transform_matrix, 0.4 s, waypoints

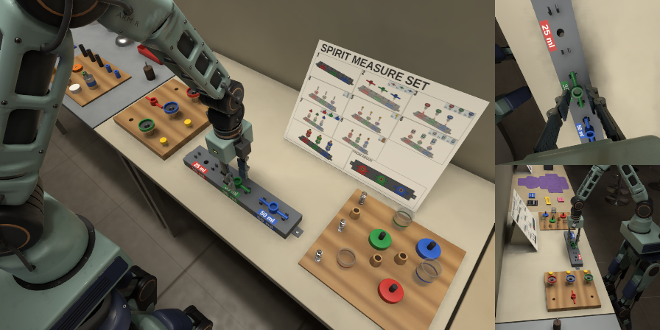R 417 -129 910, 1 -1 -100, 99 -14 1, 37. Base. Camera 49 -462 1587, 49 38 -78, 55 -83 -6
matrix: 0.143 0.990 0.006 0.417 0.990 -0.142 -0.011 -0.129 -0.010 0.007 -1.000 0.910; gripper: 0.037
base: 0.000 0.000 0.000

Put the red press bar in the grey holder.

matrix: 0.142 0.990 -0.003 0.428 0.990 -0.142 -0.011 -0.110 -0.012 -0.001 -1.000 0.941; gripper: 0.040
